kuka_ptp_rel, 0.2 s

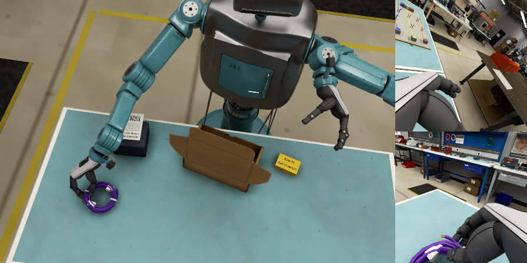R joints 65 24 -33 54 11 -61 88, 756 -358 42, 47 25 -85, 47 -88 0, 12, tips 16 31 125, 21 58 125, 4 57 126. L joints 126 60 -74 140 -122 115 5, 475 287 419, 95 -20 -22, -12 -93 35, 96, tips 15 12 123, 21 -106 124, 4 -106 125. Torso joints 253. Base. Camera 1164 132 1365, -51 -15 -85, -36 93 5

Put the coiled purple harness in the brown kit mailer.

R: PTP_REL {A1 -3.02, A2 4.17, A3 -0.68, A4 13.94, A5 2.14, A6 -8.71, A7 2.68}
R: GRIP(0.0)
R: SET_thumb({thumb_x -0.2, thumb_y -1.5, thumb_z 0.2})
R: SET_index({index_x 0.2, index_y 0.5, index_z 0.0})
L: PTP_REL {A1 0.07, A2 -0.02, A3 0.06, A4 -0.01, A5 0.08, A6 0.05, A7 -0.02}
